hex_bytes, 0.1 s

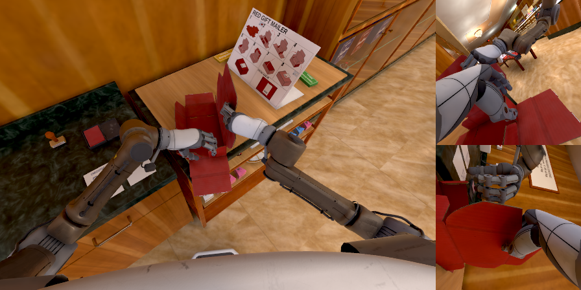R 40 505 471, -29 29 91, -89 -43 -14, 0, tips 17 43 134, 25 53 134, 4 60 136, -11 66 131. L -47 582 351, 36 93 10, -90 38 -22, 46, tips 13 -20 134, 25 -82 136, 6 -82 136, -12 -82 131. Base. Head -6 56. Camera 712, 0 83 56, 100 0 0

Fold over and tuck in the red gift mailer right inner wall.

800800800800800800FF58008008008008008008008008008008008008E18C87ED7986D67EC6D17FF82A80D8007D08048007D880D8007D37F7800800800800800
